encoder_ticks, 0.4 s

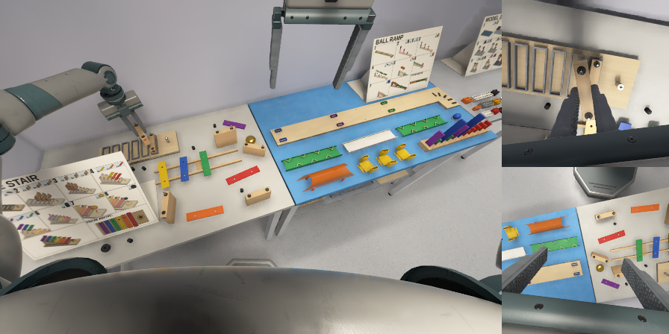R joints 112 31 -89 112 -68 95 -99, 511 -107 1268, 0 0 -100, 0 100 0, 128. L joints 72 50 -88 66 84 -75 -125, 681 482 900, 0 -1 -100, 61 -79 1, 21. Torso joints 830. Base. Head 1 58. Camera 125 3 1540, 52 1 -85, 2 -100 0
3321,2405,1040,3318,1274,3126,927,128,2867,2616,1052,2801,3006,1200,622,21,830,0,0,2048,2062,2712

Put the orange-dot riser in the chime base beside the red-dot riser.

3320,2405,1040,3318,1274,3126,926,128,2824,2618,1053,2760,3008,1247,375,11,830,0,0,2048,2062,2712
